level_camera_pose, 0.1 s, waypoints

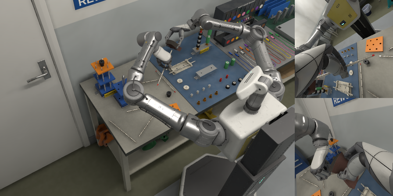R 154 1052 1250, -32 72 -62, -89 0 46, 36, tips 13 20 135, 25 73 136, 7 71 136, -11 78 132. L 114 1150 1164, 13 96 24, -90 1 44, 0, tips 18 -43 123, 19 -59 124, 7 -48 68, -11 -47 60. Base. Camera 1362, 1 78 63, 100 -1 0
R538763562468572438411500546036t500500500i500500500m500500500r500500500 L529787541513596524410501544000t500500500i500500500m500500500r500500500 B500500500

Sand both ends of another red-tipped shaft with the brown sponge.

R541764566466567434411500546021t501508500i500497499m500496499r500498500 L529787541512596524401510512000t504472484i506526481
